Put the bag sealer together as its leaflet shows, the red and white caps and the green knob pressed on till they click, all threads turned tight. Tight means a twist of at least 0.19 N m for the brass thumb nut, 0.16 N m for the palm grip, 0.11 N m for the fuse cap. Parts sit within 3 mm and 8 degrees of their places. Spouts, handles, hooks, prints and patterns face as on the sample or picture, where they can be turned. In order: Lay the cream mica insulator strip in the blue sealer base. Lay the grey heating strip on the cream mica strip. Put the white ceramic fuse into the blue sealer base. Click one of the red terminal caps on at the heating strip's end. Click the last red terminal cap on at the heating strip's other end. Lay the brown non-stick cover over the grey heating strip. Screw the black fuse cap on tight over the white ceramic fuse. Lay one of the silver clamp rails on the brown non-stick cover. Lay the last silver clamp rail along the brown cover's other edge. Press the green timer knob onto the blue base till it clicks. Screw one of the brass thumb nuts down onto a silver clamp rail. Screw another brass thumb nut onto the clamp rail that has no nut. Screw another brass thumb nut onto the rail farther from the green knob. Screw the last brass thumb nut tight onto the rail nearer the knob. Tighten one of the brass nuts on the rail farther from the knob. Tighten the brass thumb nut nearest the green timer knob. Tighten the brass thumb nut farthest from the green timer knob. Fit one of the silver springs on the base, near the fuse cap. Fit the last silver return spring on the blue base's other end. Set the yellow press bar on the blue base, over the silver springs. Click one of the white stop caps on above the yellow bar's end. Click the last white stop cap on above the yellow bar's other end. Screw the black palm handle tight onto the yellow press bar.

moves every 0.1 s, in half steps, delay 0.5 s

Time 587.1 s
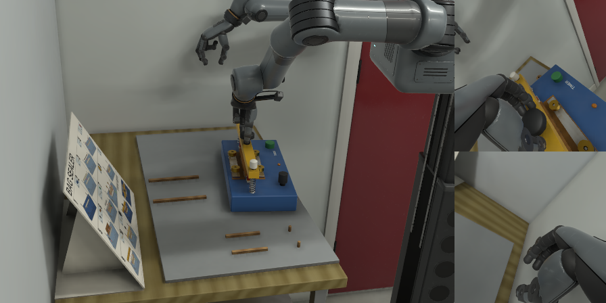C526 R494640710499600500400499498034t516522624i526572625m506572625r487540567e605603736 L520669630499600500500500400044t517483623i526423625m506423625r487460562e545567541

L500500500498542499500t501485497i499508498m500506498r500500497e507580479
L498500499498562499500t501484496i499509498m500507498e509596491
L499500497500576500500t501483496i499511498m500508498r500500497
L501500498500592500500r500500497
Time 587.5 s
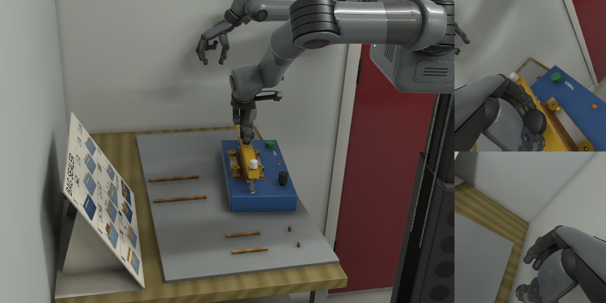C526 R494640710499600500400499498034t516522624i526572625m506572625r487540567e605603736 L520669630499600500499500400037t517480623i526426625m506427625r487460566e545568540

L500500500500604500500e490534585
L500500500500608500500t501485497r500500497
L500500500500608500500t501486497i499510498m500507498e495506612
L501500498497608501500t501488498i499509499m500506499r500499497
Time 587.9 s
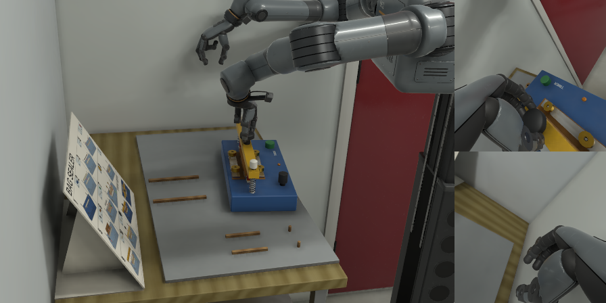C526 R494640710499600500400499498034t516522624i526572625m506572625r487540567e605603736 L519669630499600499471499404033t517477623i526427624m506429624r487460564e547582537

L501500498497610501500t501489498i499508499m500505499e511490606
L499500497499610502500t501490498i499507499r500499498
L499500497499590502500t501491498i500505499m500503499r500499498
L499500497497548501500t501493499i500504499
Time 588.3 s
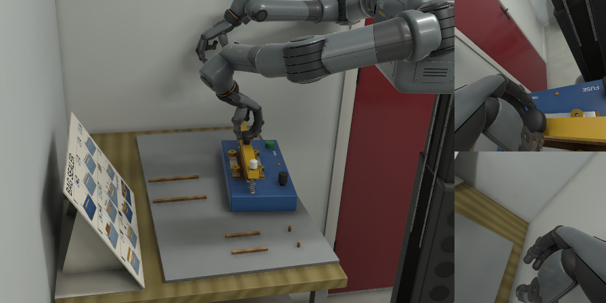C526 R494640710499600500400499498034t516522624i526572625m506572625r487540567e605603736 L520669630499600501413500450033t517477623i526427625m506429624r487460561e545591554

L497500497499514502500t501494499m500502499r500499499
hold
Lt501492498i500505499m500503499
Lt501489498i500506499m500504499
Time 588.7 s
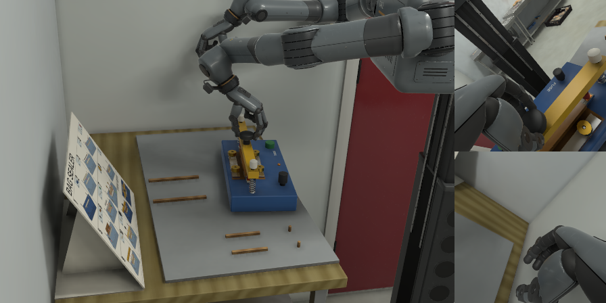C526 R494640710499600500400499498034t516522624i526572625m506572625r487540567e605603736 L520669631500600502405499530033t516478623i526427625m506429624r487459558e547590576

L500500500500500500500
hold
hold
hold
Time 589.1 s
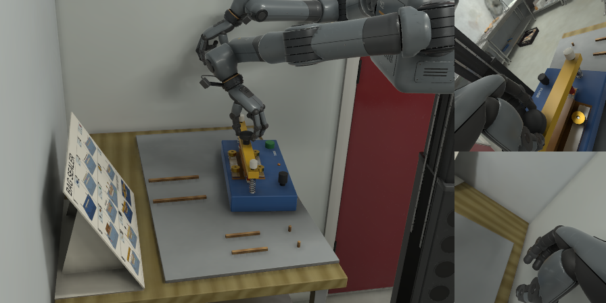C526 R494640710499600500400499498034t516522624i526572625m506572625r487540567e605603736 L520669630500600501413499550034t517479623i526427625m506429624r486457556e548590579

L499500497500498500500t501492499i500504499m500503499
L499500497499496502500t500498500i500501500m500501500
L499500497499496502500t500501500i500499500m500499500
L499500497500488500500t500501500i500499500m500498500
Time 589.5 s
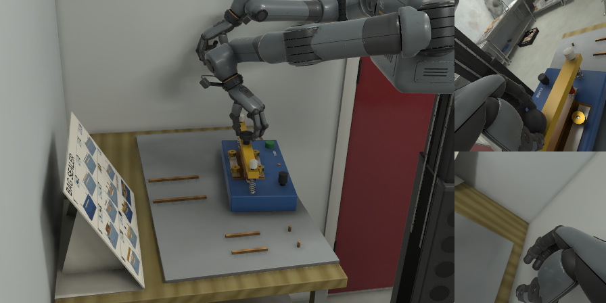C526 R494640710499600500400499498034t516522624i526572625m506572625r487540567e605603736 L520670631500600501413499550034t516478623i526427625m506429624r486457556e548590580

L499500497500450500500t501502500i500498500m500498500
L499500497500412500500t501502500i500497500m500497500e488504440
L499500497502394501500t500503500i500497500m500497500
L501500498502392501500i500498500e489498398
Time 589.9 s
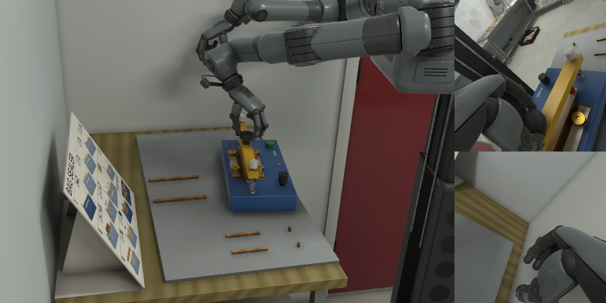C526 R494640710499600500400499498034t516522624i526572625m506572625r487540567e605603736 L520669631499600501412499548035t516479624i526427625m506429624r486457556e548590579

L501498498503390499500
L503498499503390499500t500501500e502486389
L502498501500390500500
L502500501500394500500
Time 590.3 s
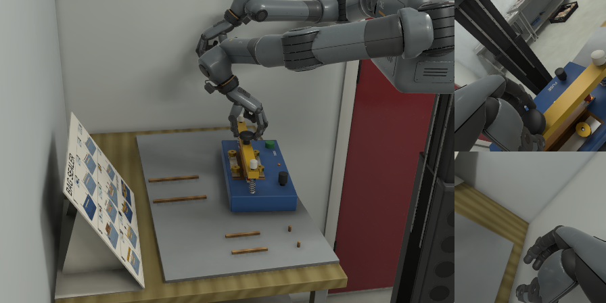C526 R494641710499600500400499498034t516522624i526572625m506572625r487540567e605603736 L519670630498600500400498505040t517481623i526424625m506425624r486457556e546591573

L504500502503414499500r500501502e511462437
L504498502504436500500e503448469
L502498501502444501500r500501505
L500500500502446501500m500499500r500501505
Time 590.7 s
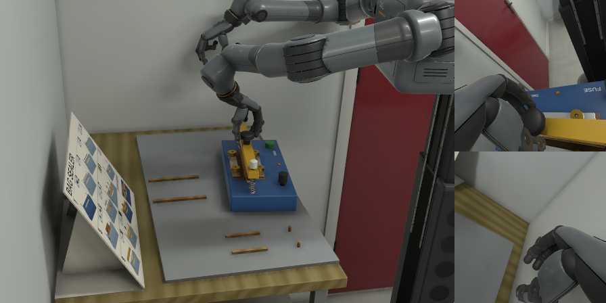C526 R494641710499600500400499498034t516522624i526572625m506572625r487540567e605603736 L519670630498600499429498429043t516483623i526423625m506424624r486457556e545590550

L500502500502450501500r500501506
Re499500502 L504500500501454498500r500501505e508508477
L506500501501456498500e521568453
L501500498502458501500r500500502
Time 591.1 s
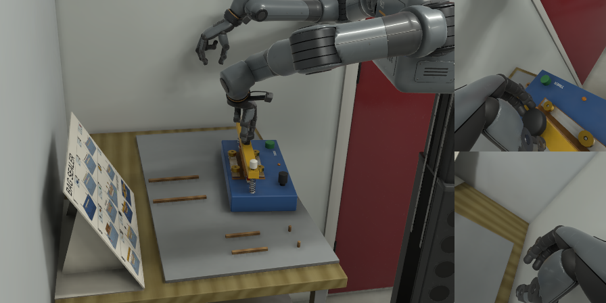C526 R494640710499600500400499498034t516522624i526572625m506572625r487540567e605602736 L519669630499600499482499402044t516483623i526423625m506424624r487458558e547581537

L496498498501460503500
L498500499499474502500r500500501
L497500501
hold
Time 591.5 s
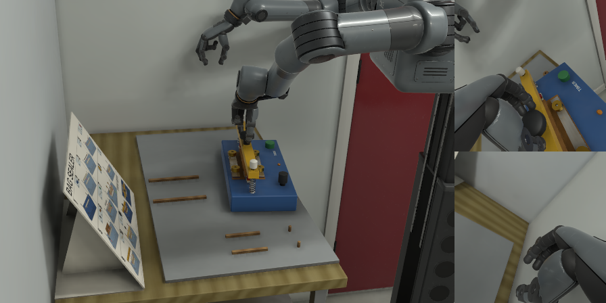C526 R494641711499600500400499498034t516522624i526572625m506572625r487540567e605602736 L520670630500600499519499402044t516483623i526423625m506423624r487460565e547574534

hold
L500498500502502501500t500498500i500502500m500501500
L501498498t500493500i499507500m500507500
L501500498500504500500t500495500i499510500m500510500
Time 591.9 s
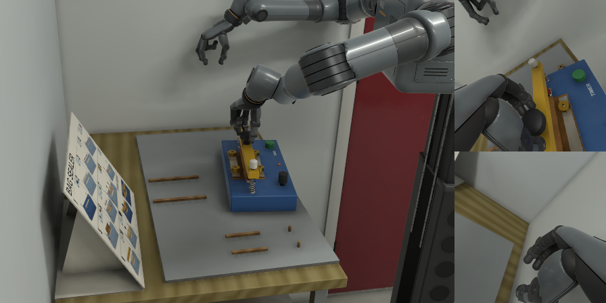C526 R494640710499600500400499498034t516522624i526572625m506572625r487540567e605602736 L520669630500600499541499409044t516483623i526423625m506423624r487460566e552588527

L502500501500510500500t500496500i500505500m500504500
L502502501500524500500t501500500i500501500
L501502498501538498500t501489498i500505499m500503499r500500499
L499500497499544497500t502478494i499510497m500508497r500500497
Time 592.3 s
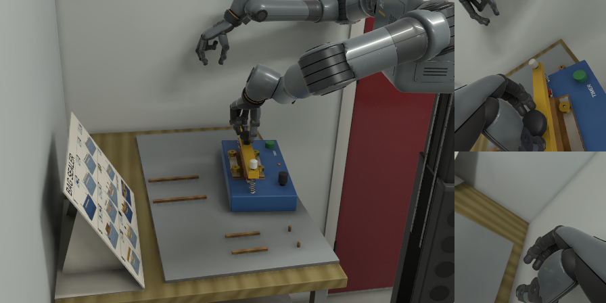C526 R494640710499600500400499498034t516522624i526572625m506572625r487540567e605602736 L520669630499600500541500409040t516481624i526425625m506424624r487460567e552588527

L498500499497544501500t502471491i499515496m500513496e479448541
L498500499499548502500t502473492i499516496r500500497e494506519
Re501504498 L502500501500552500500t502473492m500513496r500500497
L502500501501554498500i499516496r500500497
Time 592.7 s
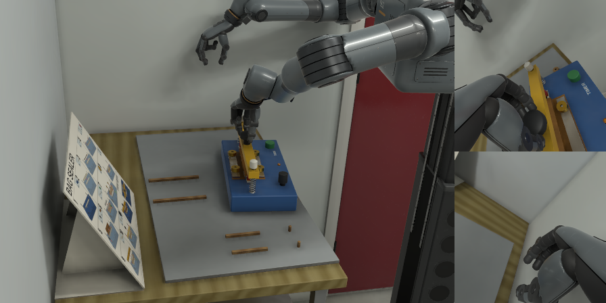C526 R494640710499600500400499498034t516522624i526572625m506572625r487540567e605602736 L520669630499600500528500404036t517480624i526427625m506429624r487460567e550585528

L501500498498558499500r500500497
L500500500498574499500r500500497
L500500500500592500500e490538566
L500500500500600500500r500499498
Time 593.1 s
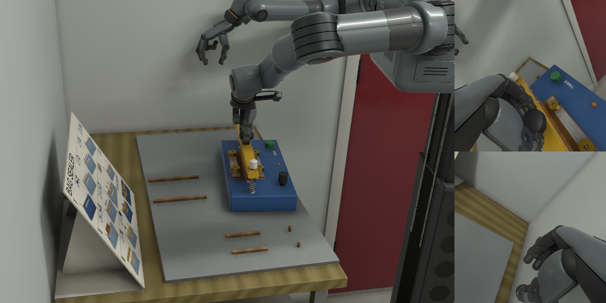C526 R494640710499600500400499498034t516522624i526572625m506572625r487540567e605602736 L519669630499600500493499400032t517477623i526428625m506430624r487460563e547575535

L498500499500604500500
L499500497500604500500e496510606
L500500500497602501500r500499499
L500500500497602503500
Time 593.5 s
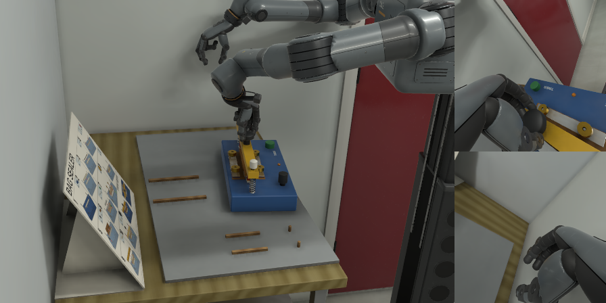C526 R494640710499600500400499498034t516522624i526572625m506572625r487540567e605603736 L520669630499600500445499416032t516477623i526428625m506430624r487460559e546586540

L499500497499596502500e512496580
L498500499499564502500
L498500499499530502500
L499500497499522502500
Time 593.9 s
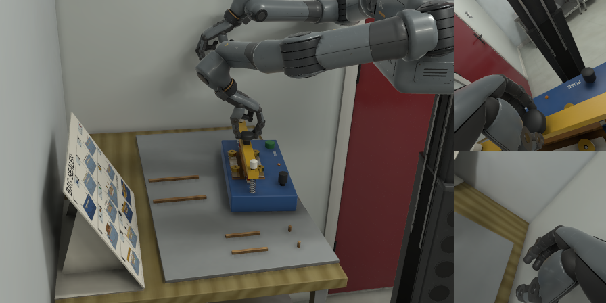C526 R494641710499600500400499498034t516522624i526572625m506572625r487540567e605603736 L520670630499600502402500479032t516477623i526428625m506430624r487459558e545591560

L499500497500528500500
L498500499500520500500
hold
hold
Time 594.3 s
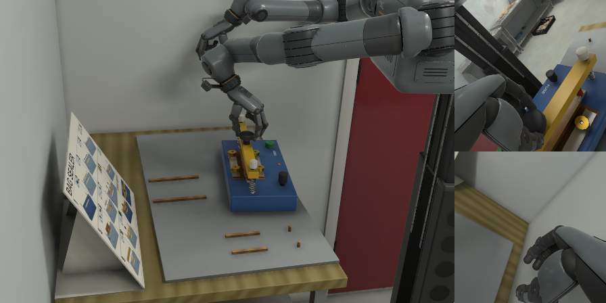C526 R494640710499600500400499498034t516522624i526572625m506572625r487540567e605603736 L520670631499600501407499536032t516477623i526428625m506430624r487458557e547591577

L499500497
hold
Lt501479495i499512498m500509497r500499499
L499500497499500502500t500493499i500504499m500503499r500500499
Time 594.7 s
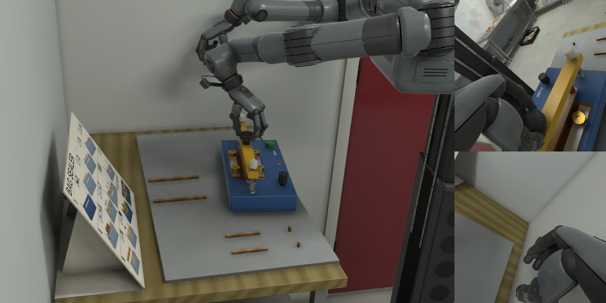C526 R494640710499600500400499498034t516522624i526572625m506572625r487540567e605603736 L520670631500600501413499549032t517477623i526428625m506430624r487458557e548591579

L499500497499498502500t500501500i500499500m500499500r500501500
L497500497500496500500t500501500i500499500m500499500r500501501
L497500497500488500500t500501500i500498500m500498500r500500501
L499502497500454500500t500502500i500498500m500498500e494500475
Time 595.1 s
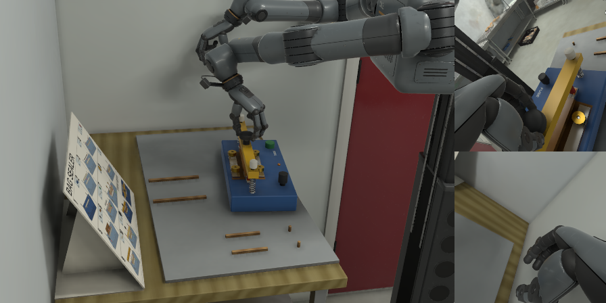C526 R494640710499600500400499498034t516522624i526572625m506572625r487540567e605603736 L520670631500600501413499549032t517478623i526428625m506430624r487458557e548591579

L499502497500416500500t500505500i500495500m500495500r500500501
L499500497500398500500m500495500r500501505e488500420
L501498498502402501500t500503500i500498500r500501505
L503498499503434499500m500499500r500501506
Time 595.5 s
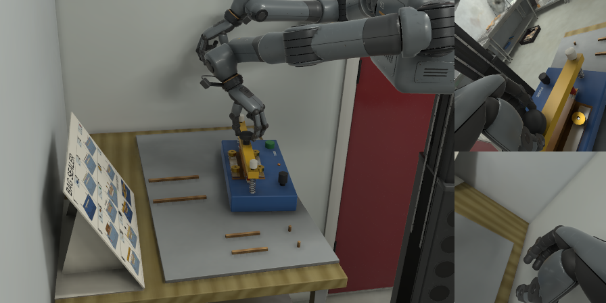C526 R494640710499600500400499498034t516522624i526572625m506572625r487540567e605603736 L520669630499600501411499545037t516480624i526426625m506428624r487458557e548591578

L504498500503468499500i500501500r500501505
L501500503
hold
Lt500499500r500500501
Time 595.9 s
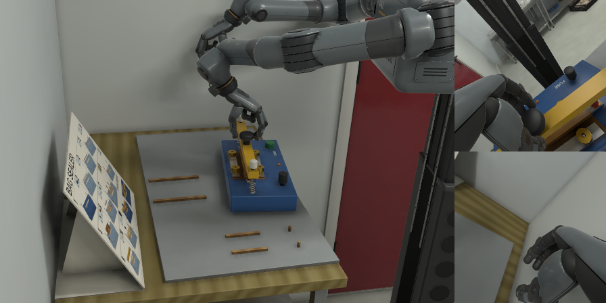C526 R494640710499600500400499498034t516522624i526572625m506572625r487540567e605603736 L519670630498600500401498487045t516484624i526422625m506423625r487459560e546591569

hold
hold
hold
hold
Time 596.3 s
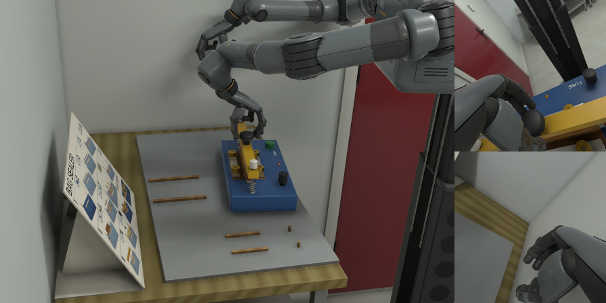C526 R494640710499600500400499498034t516522624i526572625m506572625r487540567e605603736 L520670630498600500406498465046t516484624i526422625m506422625r487460566e545591559

L501500498
hold
hold
hold
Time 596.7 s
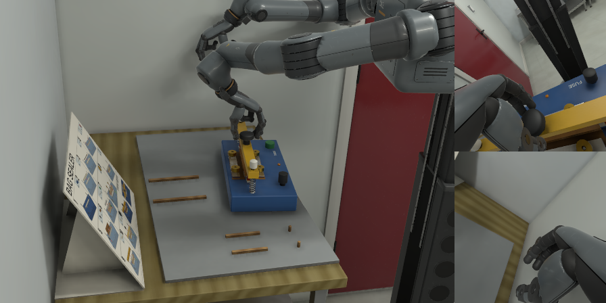C526 R494640710499600500400499498034t516522624i526572625m506572625r487540567e605603736 L519670630498600501406499465045t516484624i526423625m506422625r487460566e545591559

L502498501t500495500i500505500m500505500
hold
Li499505500m500505500
L500500500498502499500t500496500i499506500m500505500
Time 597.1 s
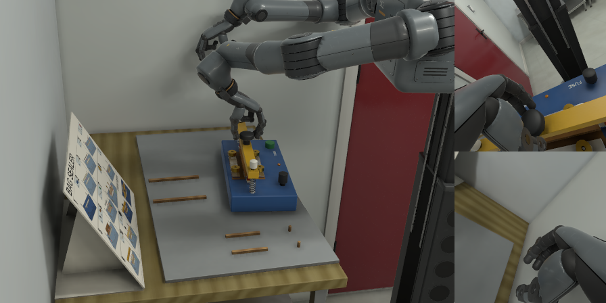C526 R494640710499600500400499498034t516522624i526572625m506572625r487540567e605603736 L520670630498600501406499465045t516484624i526423625m506422625r487460566e545591559

L500500500t501500500i500501500m500501500
L500500500500504500500t501489498i500505499m500504499r500500499
L498500499500514500500t502478495i499510498m500509497r500500497
L498500499500526500500t502471491i499514496m500513495e498494528
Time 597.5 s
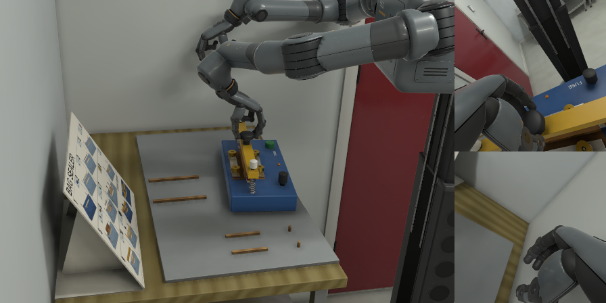C526 R494640710499600500400499498034t516522624i526572625m506572625r487540567e605603736 L520669630498600501406499465037t516480624i526426625m506426625r487460566e545591559

L500500500500532500500t502473492r500500497
L500500500500532500500t501473492i499517496m500515495r500500497
L500500500500532500500r500500497
L501500498500532500500t499473491r500500497
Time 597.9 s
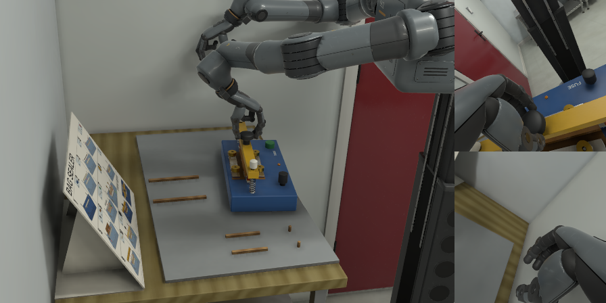C526 R494640710499600500400499498034t516522624i526572625m506572625r487540567e605603736 L520669630499600500405499468034t517479624i526428625m506428625r487460566e545591560

L501500498500524500500
L500500500500516500500r500499497
L500500500500512500500
L501500498500512500500
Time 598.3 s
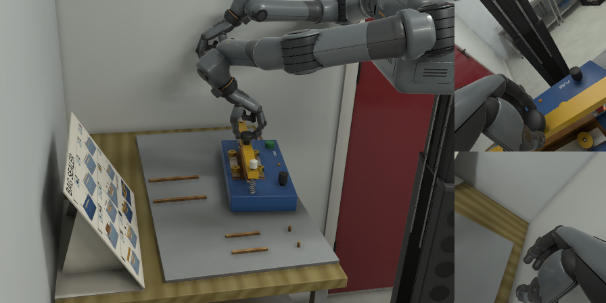C526 R494640710499600500400499498034t516522624i526572625m506572625r487540567e605603736 L520670630499600500400499491032t519477623i526428625m506429624r487460562e545591566

L501500498500512500500t498473491r500499499
L498500499500512500500
L500500500500500500500
Lt496473491r500499499
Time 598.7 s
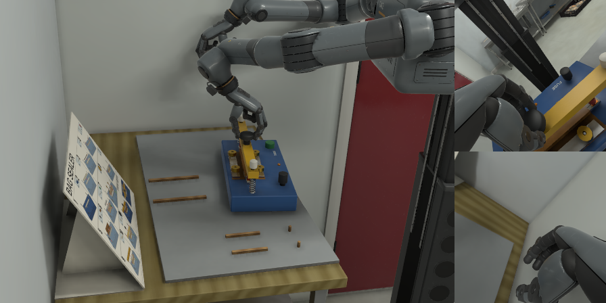C526 R494640710499600500400499498034t516522624i526572625m506572625r487540567e605603736 L520670630499600501400499506032t519477623i526428625m506429624r487459559e546591570

hold
hold
hold
Lt497474492i499516496m500513496
